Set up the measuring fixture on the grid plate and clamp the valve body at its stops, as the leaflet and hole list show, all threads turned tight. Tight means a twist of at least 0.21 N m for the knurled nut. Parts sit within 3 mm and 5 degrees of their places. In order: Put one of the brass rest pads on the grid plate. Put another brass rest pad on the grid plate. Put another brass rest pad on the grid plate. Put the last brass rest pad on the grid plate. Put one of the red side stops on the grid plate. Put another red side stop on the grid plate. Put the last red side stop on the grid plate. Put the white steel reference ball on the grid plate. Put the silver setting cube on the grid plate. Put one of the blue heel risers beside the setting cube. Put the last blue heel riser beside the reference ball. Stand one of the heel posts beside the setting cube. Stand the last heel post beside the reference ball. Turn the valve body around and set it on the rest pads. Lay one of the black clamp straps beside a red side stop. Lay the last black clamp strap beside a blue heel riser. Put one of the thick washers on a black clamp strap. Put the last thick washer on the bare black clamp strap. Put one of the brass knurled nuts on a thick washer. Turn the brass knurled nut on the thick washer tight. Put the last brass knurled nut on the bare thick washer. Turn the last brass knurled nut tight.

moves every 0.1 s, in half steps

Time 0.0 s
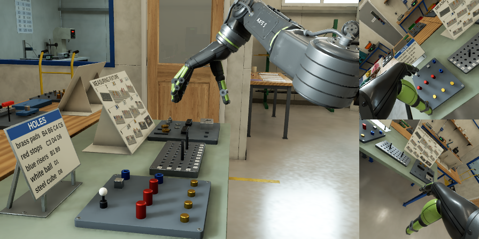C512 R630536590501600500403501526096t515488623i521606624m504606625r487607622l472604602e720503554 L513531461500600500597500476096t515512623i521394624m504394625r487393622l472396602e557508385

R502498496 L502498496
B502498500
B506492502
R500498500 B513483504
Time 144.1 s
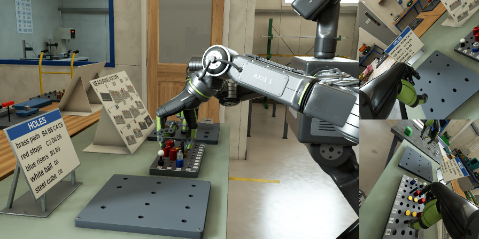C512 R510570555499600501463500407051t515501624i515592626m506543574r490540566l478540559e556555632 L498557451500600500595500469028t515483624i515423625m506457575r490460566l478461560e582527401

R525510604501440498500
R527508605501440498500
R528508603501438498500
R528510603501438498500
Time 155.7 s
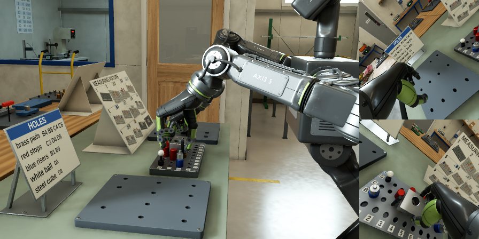C512 R501584548500600498401500517034t513513624i514579625m507545563r490543556l478542551e545500611 L498557451500600500595500469028t515483624i515423625m506457575r490460566l478461560e582527401

R501500498e495516502
R500500500e496510500
R502502501e497506501
R504504502t505538490e498504499
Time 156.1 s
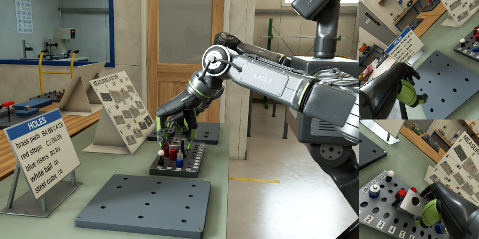C512 R501585548500600498401500517034t513513624i514579625m507545563r490543556l478542551e545503611 L498557451500600500595500469028t515483624i515423625m506457575r490460566l478461560e582527401

R504502502e499502497
Re499500497
hold
hold
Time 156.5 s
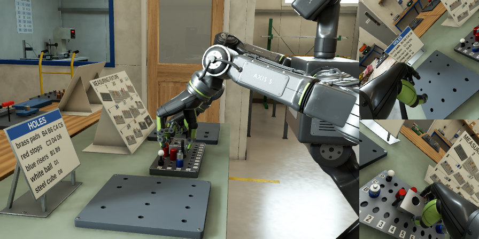C512 R501586548500600498401500517034t513513624i513579625m507545563r490543556l478542551e544503611 L498557451500600500595500469028t515483624i515423625m506457575r490460566l478461560e582527401

hold
Rt502520497i503481497
Rt500499500i500499500
Rt500498500i500502500
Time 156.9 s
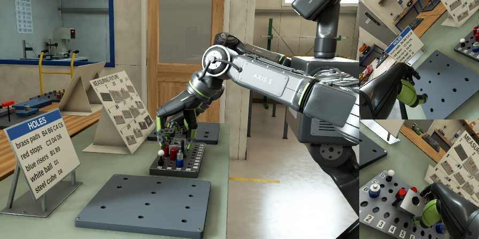C512 R501586548500600498401500517037t513511624i514581625m507545563r490543556l478542551e544503611 L498557451500600500595500469028t515483624i515423625m506457575r490460566l478461560e582527401

R502496501t500496500i500503500
R502494501t501490500i500509500m500499503r500499502l500499501
R501488503t502493500i501509500m500499507r500500504l501497503
R503478503t502497500i501504500m500498507r500499505l500499504
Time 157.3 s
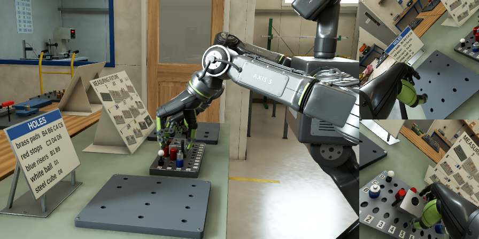C512 R501584548500600498401500517048t514503624i514590625m507544568r490543559l478540553e545502611 L498557451500600500595500469028t515483624i515423625m506457575r490460566l478461560e582527401

R503468503500498500500t501502500i501499500m500499507r500497505l500499503
R504460506500486500500r500497504l500501504
R503454512500472500500m499501503r500498503
R504456524500456500500t500501500r500500502l500500503e536478556
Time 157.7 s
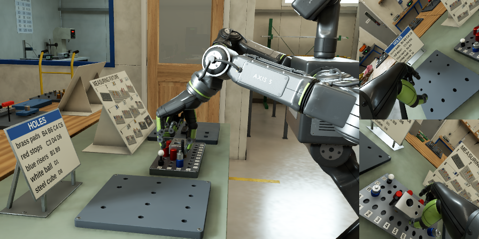C512 R501576549500600498400500502045t515505624i515588625m506544573r490539564l478540557e548499616 L498557451500600500595500469028t515483624i515423625m506457575r490460566l478461560e582527401

R506462536500442500500m500500501r500500502e546484572
R508474545500436500500
R508482550500434500500r500501501l501500501
R505490551501436498500
